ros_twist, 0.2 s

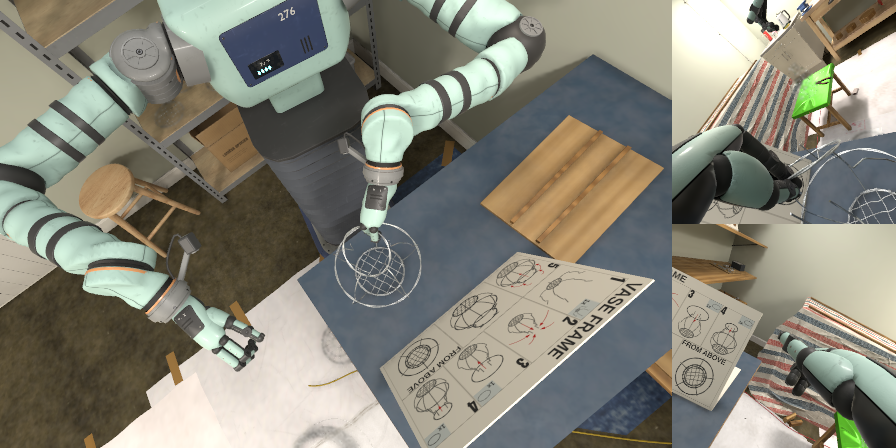R 531 -246 1132, 9 36 -93, 99 9 13, 0, tips 54 80 67, 19 68 88, 4 70 93. L 452 8 1056, 11 -9 -99, -80 59 -14, 0, tips 11 -39 104, 17 -42 105, 4 -40 105. Base. Camera 663 -32 1652, -40 -3 -92, 40 89 -20

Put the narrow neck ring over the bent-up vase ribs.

right_twist: {linear: {x: 0.000, y: 0.000, z: 0.000}, angular: {x: 0.00, y: 0.00, z: 0.00}}
right_gripper: {position: 0.000}
right_thumb: {thumb_x: 0.000, thumb_y: 0.000, thumb_z: 0.000}
right_index: {index_x: 0.000, index_y: 0.000, index_z: 0.000}
right_middle: {middle_x: 0.000, middle_y: 0.000, middle_z: 0.000}
left_twist: {linear: {x: -0.030, y: 0.048, z: -0.069}, angular: {x: 0.00, y: 0.00, z: 0.00}}
left_gripper: {position: 0.000}
left_thumb: {thumb_x: 0.000, thumb_y: 0.000, thumb_z: 0.000}
left_index: {index_x: 0.000, index_y: 0.000, index_z: 0.000}
left_middle: {middle_x: 0.000, middle_y: 0.000, middle_z: 0.000}
cmd_vel: {linear: {x: 0.000, y: 0.000}, angular: {z: 0.00}}
